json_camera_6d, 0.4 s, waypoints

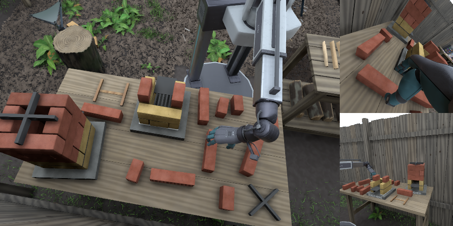R 213 139 880, -4 43 90, -98 -20 5, 69, tips 15 5 122, 21 90 123, 4 90 123, -12 90 120, -28 90 104. Base. Camera 990, 4 -44 -90
{"arm": {"position": [0.213, 0.139, 0.880], "rotation": [-0.201, 0.883, -0.425, -0.979, -0.197, 0.054], "gripper": 0.069, "thumb": [0.015, 0.005, 0.122], "index": [0.021, 0.090, 0.123], "middle": [0.004, 0.090, 0.123], "ring": [-0.012, 0.090, 0.120], "little": [-0.028, 0.090, 0.104]}, "base": [0.000, 0.000, 0.000]}

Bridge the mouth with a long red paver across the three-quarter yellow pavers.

{"arm": {"position": [0.202, 0.162, 0.918], "rotation": [-0.200, 0.881, -0.430, -0.979, -0.198, 0.050], "gripper": 0.069, "thumb": [0.015, 0.006, 0.122], "index": [0.021, 0.089, 0.123], "middle": [0.004, 0.089, 0.123], "ring": [-0.012, 0.090, 0.120], "little": [-0.028, 0.091, 0.104]}, "base": [0.000, 0.000, 0.000]}
